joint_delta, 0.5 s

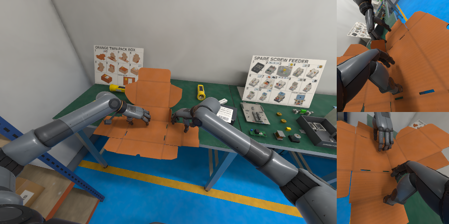R joints 42 34 -48 102 53 -60 8, 581 22 838, -1 9 -100, 60 80 7, 64, tips 17 6 124, 27 87 125, 6 87 124, -16 87 121. L joints 25 66 -29 107 88 -56 -52, 573 248 833, 24 3 -97, -23 97 -3, 69, tips 17 -4 123, 27 -89 125, 6 -90 125, -16 -90 121. Torso joints 594. Base. Head 9 43. Camera 132 13 1355, 72 12 -68, 16 -99 0

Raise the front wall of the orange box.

R483509492537448489544496t500502500i500498500m500499500r500498500 L523455481422544464370501t500500500i500500500m500500500r500500500 B500500500 E501500
